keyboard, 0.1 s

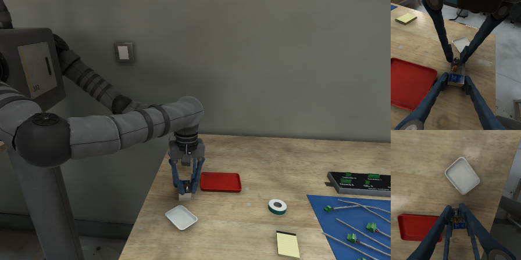R -25 481 624, 0 100 -1, -98 0 -19, 18. L -37 504 687, 5 71 -70, -100 0 -8, 39. Camera 528, 0 41 91, 100 0 0

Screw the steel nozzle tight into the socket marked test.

R> d2 w1 q11 L> x13
